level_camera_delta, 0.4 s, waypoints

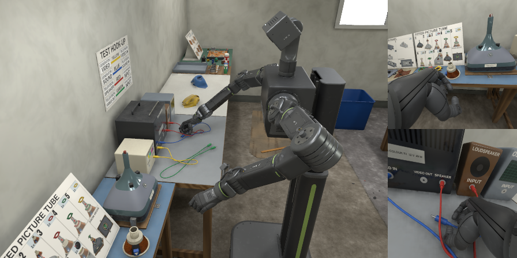R -69 906 1579, -25 88 -40, -85 0 52, 8, tips 15 24 90, 15 54 91, 5 36 62, -8 34 56, -18 33 50. L 13 748 796, -18 88 43, 93 0 37, 8, tips 15 -25 91, 15 -54 92, 5 -36 62, -9 -34 55, -18 -32 50. Base. Camera 911, -1 48 88, 100 1 0

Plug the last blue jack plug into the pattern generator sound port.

R490505485500500500500t500500500i500500500m500500500r500500500l500500499 Lt500500500i500500500m500500500r500500500l500500500 B500500500
